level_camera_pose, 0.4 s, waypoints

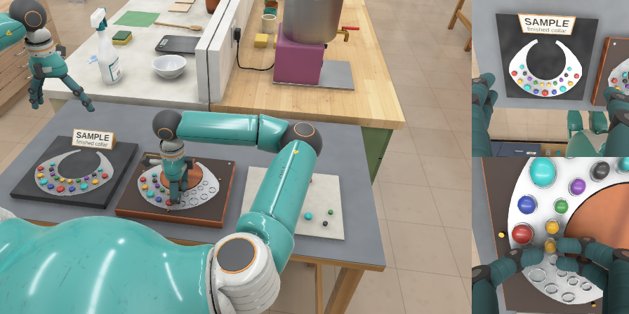R -150 719 641, 0 100 0, 3 0 100, 13, tips 0 -16 129, 12 15 131, -12 13 130. L -454 526 785, 0 100 0, 99 0 -15, 126, tips 0 75 145, 12 -74 147, -12 -74 147. Base. Camera 757, 0 67 74, 100 0 0
R463680410500600500503500600013t500500500i500500500m500500500 L386632446500600500599500485126t500500500i500500500m500500500 B500500500

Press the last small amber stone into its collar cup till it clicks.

R461679414500600500503500600013
